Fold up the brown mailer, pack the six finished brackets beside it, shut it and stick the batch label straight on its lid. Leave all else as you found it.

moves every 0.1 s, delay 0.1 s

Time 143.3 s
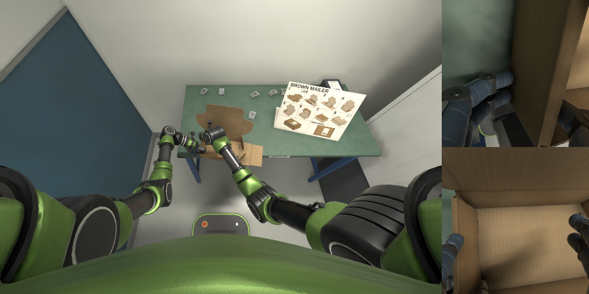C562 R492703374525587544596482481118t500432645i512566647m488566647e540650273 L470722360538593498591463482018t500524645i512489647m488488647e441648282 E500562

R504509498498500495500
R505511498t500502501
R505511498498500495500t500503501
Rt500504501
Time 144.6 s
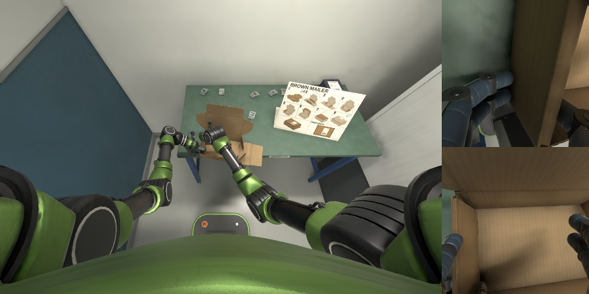C562 R492703375525586544597482481118t500431645i512566647m488566647e539650273 L470722360538593498591463482014t500521644i512490647m488489647e441648283 E500562

Lt500472485i500523488m500523488
Lt500477488
Lt500477488i500522489m500521489
Rt500508503 L500500500m500521490
L499501500
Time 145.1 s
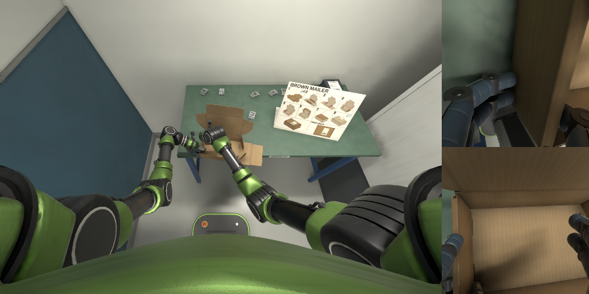C562 R492703375525586544597482481117t500432645i512566647m488566647e539650273 L470722360537593498591463482006t500516642i512493645m488492645e441648283 E500562

Lm500520490
L499501500
L499502500
R505511498t500509503 L498502500
Rt500510503
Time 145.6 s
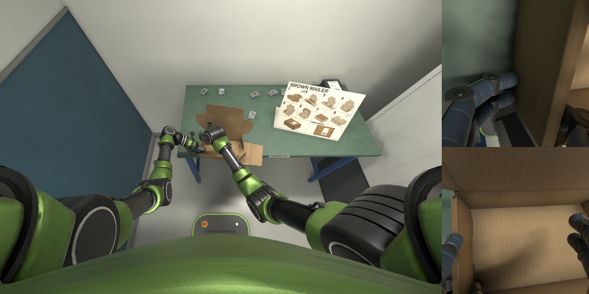C562 R492703375525586544597482481118t500431645i512566647m488566647e539650274 L469722360537593498591463482006t500516643i512494645m488493645e441648284 E500562

L498501501t500475487i500519490m500518491
hold
Rt500511502 L498501501
hold
hold
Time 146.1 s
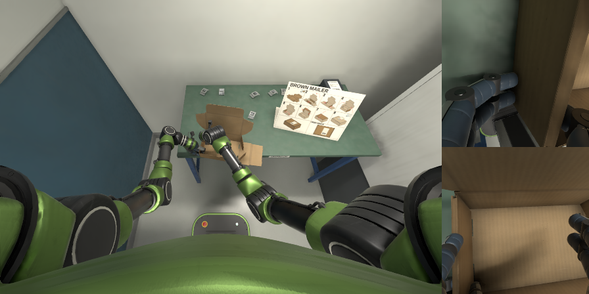C562 R492703375525586544596482481118t500432645i512566647m488566647e539650274 L469722360537593498591463482006t500517643i512495645m488494645e441648284 E500562

Rt500511503
hold
Rt500512503
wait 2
R506512498
R507514497497501492500t500512504
R508516497
R508517497497501491500
